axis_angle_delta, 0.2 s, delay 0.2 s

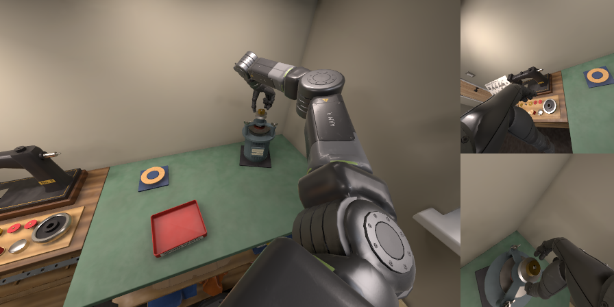R 475 -669 313, 0 0 -100, -24 -97 0, 56, tips 15 11 125, 23 83 126, 6 83 125, -10 40 66, -21 39 60. L 531 146 418, 0 0 -100, -100 0 0, 96, tips 15 12 123, 21 -106 124, 4 -106 125, -13 -107 122, -28 -104 102. Base. Head -44 40. Camera 58 -61 648, 54 -53 -65, -69 -72 1

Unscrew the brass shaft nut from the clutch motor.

right position: -0.2 -0.5 -0.1; gripper: 4.3; thumb: 0.0 0.6 0.0; index: 0.0 -0.7 0.0; middle: 0.0 -0.7 0.0; ring: 0.0 0.0 0.0; little: 0.0 0.0 0.0
left position: 0.0 0.0 0.0
base: 0.0 0.0 0.0
